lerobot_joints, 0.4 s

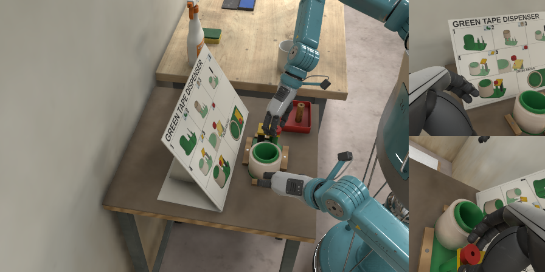R joints 116 40 -124 120 61 -36 52, 457 -95 104, 0 0 -100, 71 70 0, 33, tips 15 22 124, 25 70 125, 6 70 125. L joints 60 64 -52 119 81 -50 50, 474 163 178, -12 -60 -79, -98 20 0, 84, tips 15 3 124, 21 -96 125, 4 -96 125. Torso joints 312. Base. Camera 653 776 989, 2 -69 -72, -100 0 -3
{"right_j1.pos": 116.2, "right_j2.pos": 39.8, "right_j3.pos": -123.6, "right_j4.pos": 120.2, "right_j5.pos": 61.0, "right_j6.pos": -36.1, "right_j7.pos": 52.1, "right_grip.pos": 35, "right_thumb_x.pos": 15.0, "right_thumb_y.pos": 21.9, "right_thumb_z.pos": 124.3, "right_index_x.pos": 24.7, "right_index_y.pos": 70.1, "right_index_z.pos": 125.1, "right_middle_x.pos": 6.2, "right_middle_y.pos": 70.2, "right_middle_z.pos": 125.3, "left_j1.pos": 60.4, "left_j2.pos": 64.0, "left_j3.pos": -51.9, "left_j4.pos": 119.2, "left_j5.pos": 80.7, "left_j6.pos": -50.1, "left_j7.pos": 49.7, "left_grip.pos": 88, "left_thumb_x.pos": 14.9, "left_thumb_y.pos": 2.9, "left_thumb_z.pos": 124.4, "left_index_x.pos": 21.3, "left_index_y.pos": -96.2, "left_index_z.pos": 125.4, "left_middle_x.pos": 4.0, "left_middle_y.pos": -96.3, "left_middle_z.pos": 125.3, "t1.pos": 312.1, "forward.pos": 0.0, "left.pos": 0.0, "turn_left.pos": 0.0}

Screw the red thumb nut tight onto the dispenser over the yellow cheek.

{"right_j1.pos": 114.4, "right_j2.pos": 40.4, "right_j3.pos": -122.1, "right_j4.pos": 111.0, "right_j5.pos": 98.7, "right_j6.pos": -29.7, "right_j7.pos": -5.3, "right_grip.pos": 40, "right_thumb_x.pos": 15.0, "right_thumb_y.pos": 19.5, "right_thumb_z.pos": 124.3, "right_index_x.pos": 24.3, "right_index_y.pos": 72.4, "right_index_z.pos": 125.1, "right_middle_x.pos": 6.2, "right_middle_y.pos": 73.0, "right_middle_z.pos": 125.3, "left_j1.pos": 60.5, "left_j2.pos": 63.9, "left_j3.pos": -51.8, "left_j4.pos": 119.3, "left_j5.pos": 80.7, "left_j6.pos": -50.2, "left_j7.pos": 49.9, "left_grip.pos": 88, "left_thumb_x.pos": 15.0, "left_thumb_y.pos": 3.7, "left_thumb_z.pos": 124.3, "left_index_x.pos": 21.3, "left_index_y.pos": -96.1, "left_index_z.pos": 125.4, "left_middle_x.pos": 4.0, "left_middle_y.pos": -96.2, "left_middle_z.pos": 125.3, "t1.pos": 311.1, "forward.pos": 0.0, "left.pos": 0.0, "turn_left.pos": 0.0}
